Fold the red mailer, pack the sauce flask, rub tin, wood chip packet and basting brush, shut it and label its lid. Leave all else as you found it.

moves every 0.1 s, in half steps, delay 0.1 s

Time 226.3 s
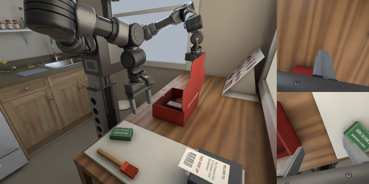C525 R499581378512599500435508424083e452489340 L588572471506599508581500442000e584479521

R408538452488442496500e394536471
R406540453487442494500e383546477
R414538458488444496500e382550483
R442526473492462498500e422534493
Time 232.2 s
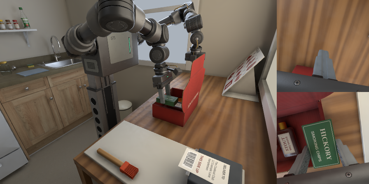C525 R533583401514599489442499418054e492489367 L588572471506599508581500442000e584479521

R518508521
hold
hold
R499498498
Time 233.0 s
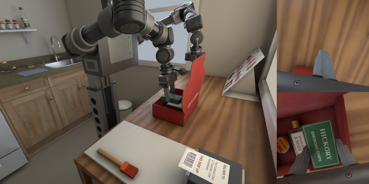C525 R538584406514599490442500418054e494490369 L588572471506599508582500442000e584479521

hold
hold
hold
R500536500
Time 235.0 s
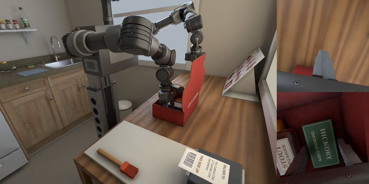C525 R538606406514599490442500418063e498507370 L588572471506599508581500442000e584479521

R497500499
hold
hold
hold
R498454501e494456502
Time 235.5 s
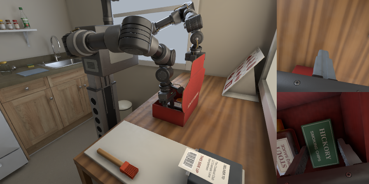C525 R537606406514599490442500418063e498507369 L588572471506599508581500442000e584479521

R497406499500500500497e486422500
R493376497
R485382491500500500497
R463414464501500502500
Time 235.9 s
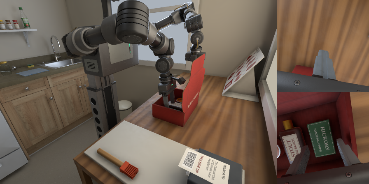C525 R537592405514598490442500418060e495495369 L588572471506599508581500442000e584479521

R442448435502500503497
R424478414503500505500
R420492408504498507497e408492426
R418500408504498507500e404500431
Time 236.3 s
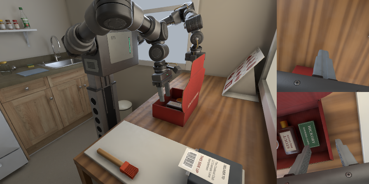C525 R525579393513599492442500418050e477486355 L588572471506599508582500442000e584479521

R419502410504498507497e397502435
R420506408502500506500
R424512406502500506500
R429520403503500505500
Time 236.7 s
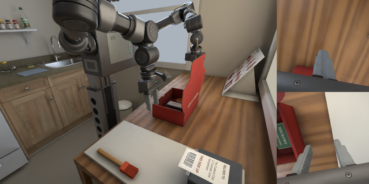C525 R511580377509599494443500418048e462487345 L588572471506599508582500442000e584479521

R430528402504498507500
R434530404504498507500e411526469
R435530402
R436528403503500505500
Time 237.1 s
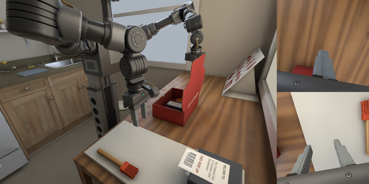C525 R497585357505600497444500417048e442493336 L588572470506599508581500442000e584479521

R433530403502500506500
R435530402502498506500
R438528407503498505500e449520495
R459518439e468506499
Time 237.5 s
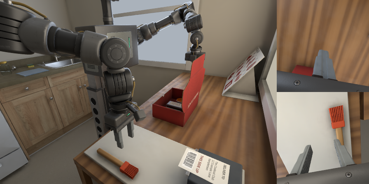C525 R482591335501600499445500417048e424499333 L588572471506599508582500442000e584479521

Re488500500
hold
hold
hold
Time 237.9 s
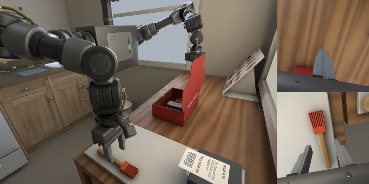C525 R479593330500600501445501416048e423500333 L588572470506599508581500442000e584479521

hold
R500532500
R500560500
R500566500
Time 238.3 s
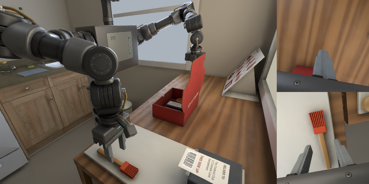C525 R479596330500600500445500416048e424503332 L588572471506599508581500442000e584479521

R502546499
R500528500e501526497
R498514501e496522498
R498506501
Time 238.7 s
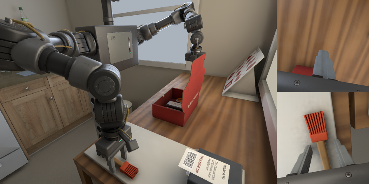C525 R479605330500600500445500416048e425508332 L588572470506599508581500442000e584479521

hold
hold
hold
hold
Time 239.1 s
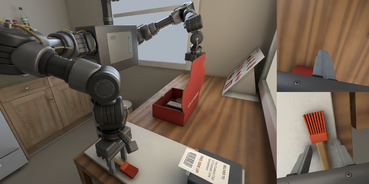C525 R479606330500600500445500416048e425508332 L588572471506599508582500442000e584479521

R500498500500502500497
hold
hold
R500500500500498500497
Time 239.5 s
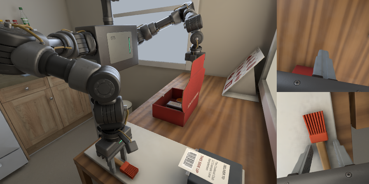C525 R479606330500600500444500417045e425508332 L588572471506599508582500442000e584479521

hold
R500500500500500500497
hold
R500500500500500500497
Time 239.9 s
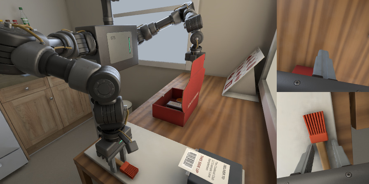C525 R479606330500600500445500417038e425508332 L588572471506599508581500442000e584479521

hold
R498500501500500500497
hold
R500500500500500500497
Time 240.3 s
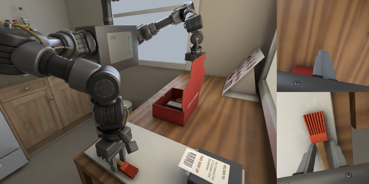C525 R479606330500600500445500417032e425508332 L588572471506599508581500442000e584479521

hold
R501500502500500500497
hold
R500498500500500500497
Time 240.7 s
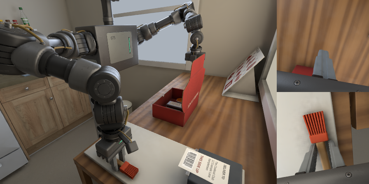C525 R479606330500600500445500417026e425508332 L588572471506599508581500442000e584479521

hold
R500500500500500500497
hold
R500500500500500500497
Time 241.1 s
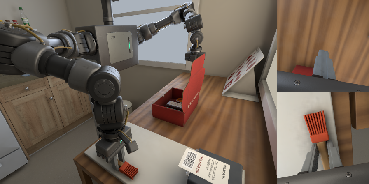C525 R479606330500600500445500417020e425508332 L588572471506599508582500442000e584479521

hold
R500498500500500500497
hold
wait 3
R500456500500504500500
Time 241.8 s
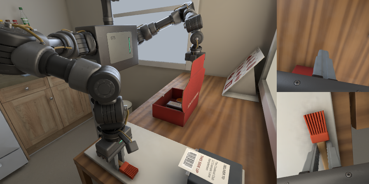C525 R479606330500600500445500417017e425508332 L588572471506599508581500442000e584479521

R500414504500510500500
R513392520499530498500
R522406543498552501500e513444509
R540436567501566502500e542446511
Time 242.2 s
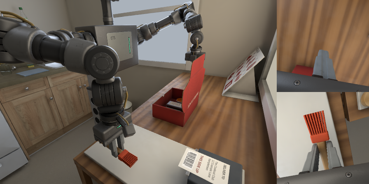C525 R481588334501600500430500429017e423500333 L588572471506599508582500442000e584479521

R554466584501568502500e564462511
R558488596501568502500e576482511
R560494597500568500500e582488514
R560496597500568500500e587474521
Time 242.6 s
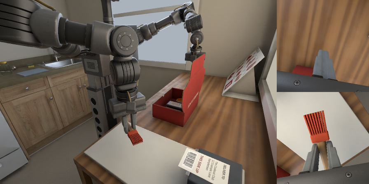C525 R492583351500600500405500468017e437494335 L588572471506599509582500442000e584479521

R561496599502570499500e595472530
R561494596502568499500
R565494594500568500500
R570496591500568500500
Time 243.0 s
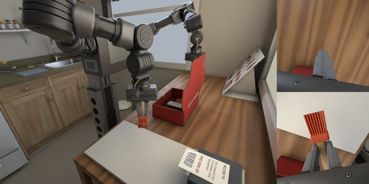C525 R504582370500600499401500514017e456490341 L588572471506599508582500442000e584479521

R573498589502568499500
R575498585502562499500e593500552
R579500583502550499500e593500560
R582498580500530500500e590498566
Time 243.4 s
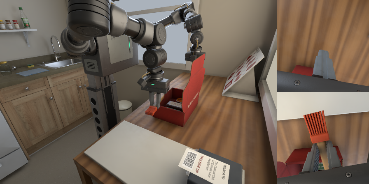C525 R519582388500600500415500553017e476490352 L588572470506599509581500442000e584479521

R582500580
R580502582
R579504580
R578514581
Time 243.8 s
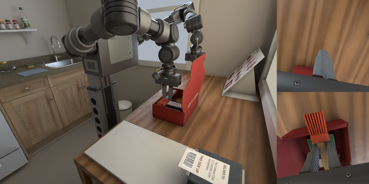C525 R536583404499600500418500557017e492491367 L588572471506599508581500442000e584479521

R570520576
R544518550
R519506519
hold
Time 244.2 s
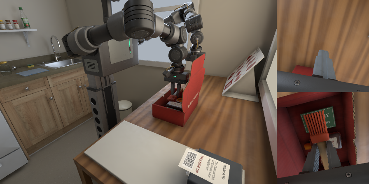C525 R545586415499600500418500557017e501495378 L588572471506599508581500442000e584479521

R497500495502502499500
Re497492499
hold
hold
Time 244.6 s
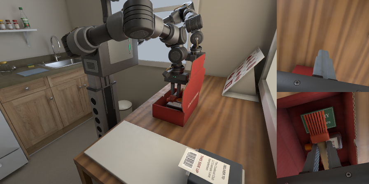C525 R545586414500600500419500558017e501495378 L588572470506599509581500442000e584479521

hold
R499522498
R499548498
R500566500
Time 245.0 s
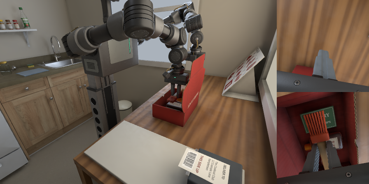C525 R545590414500600500419499558017e502497378 L588572471506599508581500442000e584479521

R501562502
R500548500
R498532501
R500516500
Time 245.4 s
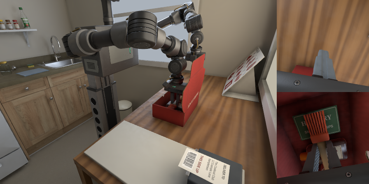C525 R545600414500600500419499558017e503504378 L588572471506599508582500442000e584479521

R498510501500500500517
hold
hold
hold
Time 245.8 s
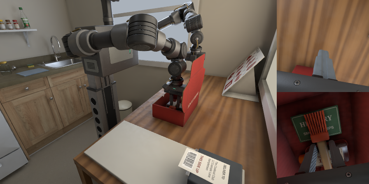C525 R545602414500600500419499558034e504506378 L588572471506599508582500442000e584479521

hold
hold
R500458500 L491464487497500502500
R499416498 L482430471493500504500e473442498
R495388492 L475406461492500505500e465426496
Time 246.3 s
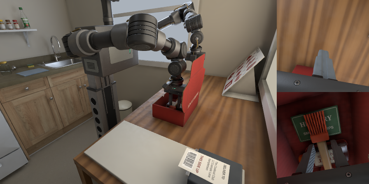C525 R545599414499600500419499558034e503504378 L588570470505600508582500442000e584479521

R484394482500500500466e470418486 L474406462492500505500e466436495
R470410457e455416474 L475406461492500505500
R460434438e444430460 L479412459493500507500
R450452418e432450441 L480416451493500507500e460448483
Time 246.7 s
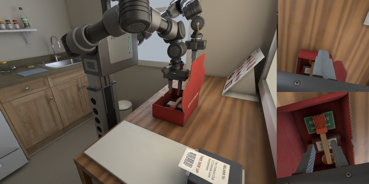C525 R541577409500600500419500558022e494484372 L582549462502600501581499442000e576464520

R444466412 L480422439493500507500e457450470
R441472407500500500500 L482432426492500505500e460462456
R442474409 L485446417492500505500
R450472406 L491460408492500505500
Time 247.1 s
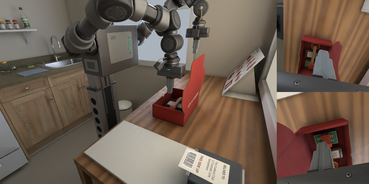C525 R532571394500600500418500558000e483480362 L579536451498600497582500442000e569457515

R461474406 L495470406492500505500
R484472401 L494480402492500505500
R510472401 L489486400492500505500
R533472403e500488507 L479502404490500506500
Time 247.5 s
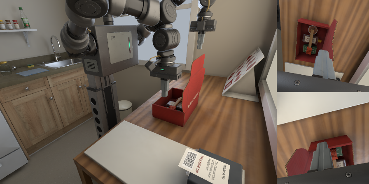C525 R525564372500600501418500558000e468477353 L577529430493599491582500442000e562457496

R546476412e519490519 L471514414492500505500
R536484444 L481516448493500504500
L492508479
hold
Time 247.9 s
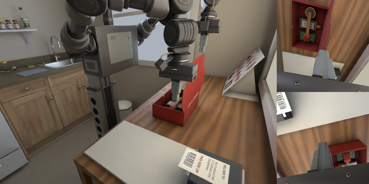C525 R532561357500600501418499558000e471476355 L573531415490598486581500442000e560461487

L498498504
R498498501
hold
hold
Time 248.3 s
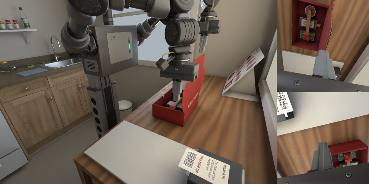C525 R531560358500600500418500558000e471476355 L573530416490598485581500442000e560461487

R502502499
hold
hold
hold
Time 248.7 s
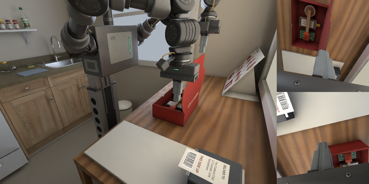C525 R531561357500600500418500558000e471476355 L573530416490598485581500442000e560461488

hold
L501508497
L502516496
L502518496
L498512501
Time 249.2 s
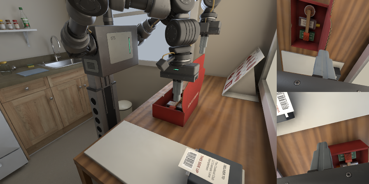C525 R531561357500600500418500558000e471476355 L573532415490598485581500442000e561462487

L488508510
L476510518
L471514521
L471516521e514496526
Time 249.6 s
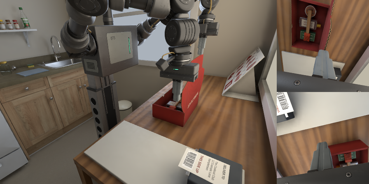C525 R531561357500600500418500558000e471476355 L571533417490598485582499442000e562462489

L474518519
L479522516
L484524512
L488528510
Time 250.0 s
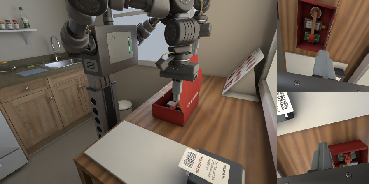C525 R531560358500600500418500558000e471476355 L565533421490598485581499442000e564461494

L489530509
L486534511
R505502497 L481544515
L476556518
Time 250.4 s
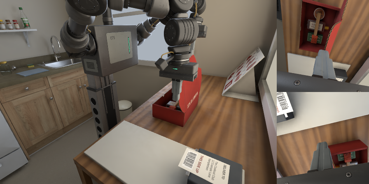C525 R531560358500600500418500558000e471476355 L561536424490598485582499442000e567462497

L477564517
L481564515
L488566510
L495566503
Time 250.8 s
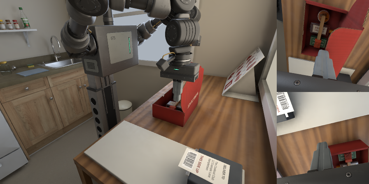C525 R532561357500600500418500558000e471476355 L557546426490598485581500442000e571467498

L507568496e514534484
L515562490e510532482
L513542491
hold
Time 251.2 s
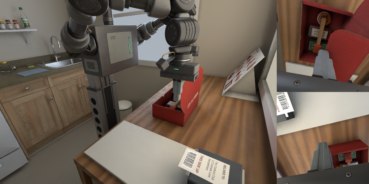C525 R532560357500600500418500558000e471476355 L557558426490598485581500442000e574473496

hold
hold
L489484509
L479468516
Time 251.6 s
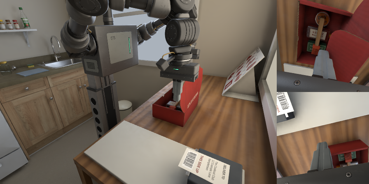C525 R531560357500600500418500558000e471476355 L558560426490598485581500442000e574474496

L468460525
L469468534502500499500
L503484557505500497500
L546500580510500494500
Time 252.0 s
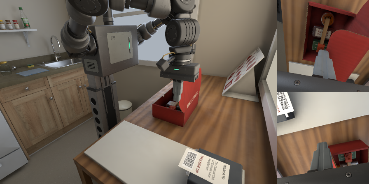C525 R531560357500600500418500558000e471476355 L553553431491599486581499442000e574470501

L575508595512500492500e520492568
L584510598512500492500e516492570
L584510591512500492500e514494562
R499500503 L587514577512500492500e511502547
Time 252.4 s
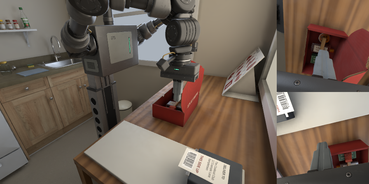C525 R532561357500600500418500558000e471476355 L567554449495600493581500442000e578469515

R506500510 L595516534510500494500
R517502520 L603522491508500495500
R524500527 L601526450
R524502527 L587524432
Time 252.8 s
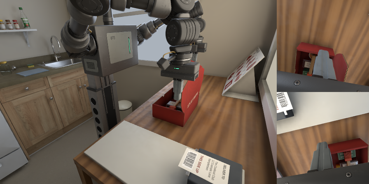C525 R534560360500600500418500558000e474476357 L586558455499600499581500442000e579472512

R514500517 L555516448501500497500
hold
hold
hold
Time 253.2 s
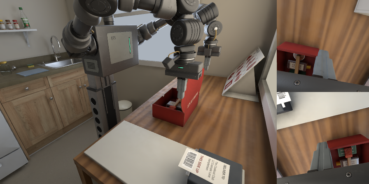C525 R536561363500600500419500558000e476476358 L596561446499600500581501442000e578475504

hold
hold
hold
R500500500 L501500497
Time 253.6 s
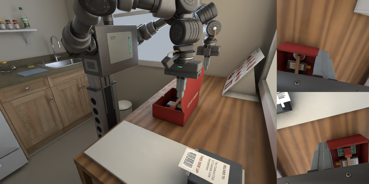C525 R536561363500600500418500558000e476476358 L596561446500600500581500442000e578475504

hold
L499500498
hold
hold
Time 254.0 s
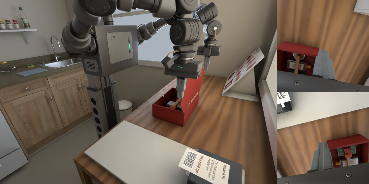C525 R536560363500600500418500558000e476476358 L595561446500600500581500442000e578475504

hold
R505500508 L493498493
R511498517 L489498486
R512500519 L486500483
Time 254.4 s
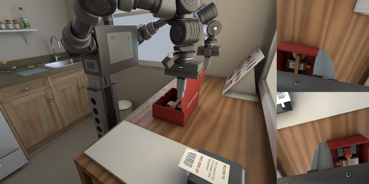C525 R536561363500600500418500558000e476477359 L595561446500600500581500442000e578475504

R510500515 L489502486
R501500516 L485500495
R490498518 L479500504e497490507
R485500524 L473498506
